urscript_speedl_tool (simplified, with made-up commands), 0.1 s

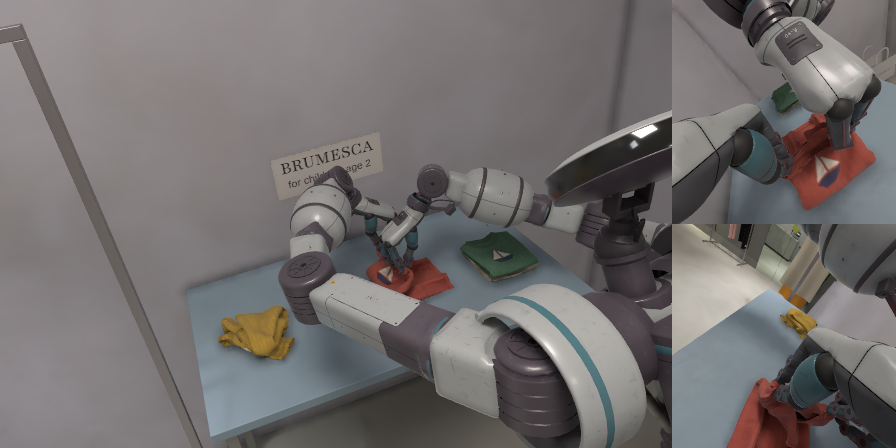R 60 905 1202, 0 100 0, -95 0 -32, 0, tips 21 45 154, 31 62 155, 3 60 155. L 17 901 1311, 0 100 -1, -94 -1 -34, 0, tips 19 -49 153, 30 -58 153, 5 -63 154. Base. Camera 1030, -7 53 85, 99 13 0

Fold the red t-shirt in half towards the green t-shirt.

right: speedl(in_tool([0.002, -0.083, 0.030, 0.00, 0.00, 0.00]), a=5)
right: rq_move(255)
right: set_thumb([0.000, 0.000, 0.000])
right: set_index([0.000, 0.000, 0.000])
right: set_middle([0.000, 0.000, 0.000])
left: speedl(in_tool([0.002, -0.082, 0.035, 0.00, 0.00, 0.00]), a=5)
left: rq_move(255)
left: set_thumb([0.000, 0.000, 0.000])
left: set_index([0.000, 0.000, 0.000])
left: set_middle([0.000, 0.000, 0.000])
set_base([0.000, 0.000, 0.00])
